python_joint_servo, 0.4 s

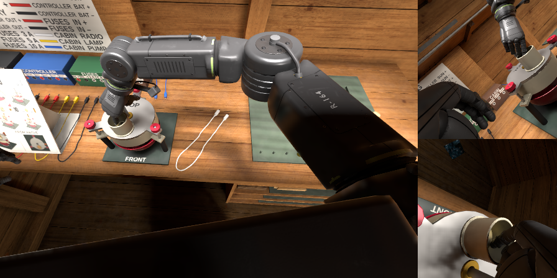R joints 86 -5 -94 71 90 -58 -67, 502 186 1012, 52 2 -85, -59 73 -34, 61, tips 13 -10 103, 13 89 104, 5 37 62, -8 34 55, -18 32 49. L joints 90 122 -109 117 145 -33 -78, 341 441 1031, 37 -21 -91, -78 45 -42, 32, tips 13 -17 105, 20 -62 105, 5 -61 105, -8 -34 56, -18 -33 50. Torso joints 791. Base. Camera 119 -7 1445, 49 -8 -87, -15 -99 0
right.servo_j([1.494, -0.080, -1.634, 1.236, 1.578, -1.013, -1.166])
right.gripper.move(0.061)
right.move_thumb(0.013, -0.010, 0.103)
right.move_index(0.013, 0.089, 0.104)
right.move_middle(0.005, 0.037, 0.062)
right.move_ring(-0.008, 0.034, 0.055)
right.move_little(-0.018, 0.032, 0.049)
left.servo_j([1.576, 2.134, -1.910, 2.045, 2.537, -0.573, -1.359])
left.gripper.move(0.032)
left.move_thumb(0.013, -0.017, 0.105)
left.move_index(0.020, -0.062, 0.105)
left.move_middle(0.005, -0.061, 0.105)
left.move_ring(-0.008, -0.034, 0.056)
left.move_little(-0.018, -0.033, 0.050)
torso.move(0.791)
base.move(0.000, 0.000, 0.000)

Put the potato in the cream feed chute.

right.servo_j([1.493, -0.064, -1.651, 1.261, 1.576, -0.995, -1.155])
right.gripper.move(0.060)
right.move_ring(-0.008, 0.033, 0.055)
right.move_little(-0.018, 0.033, 0.050)
left.servo_j([1.576, 2.134, -1.909, 2.045, 2.537, -0.573, -1.358])
left.move_thumb(0.013, -0.017, 0.104)
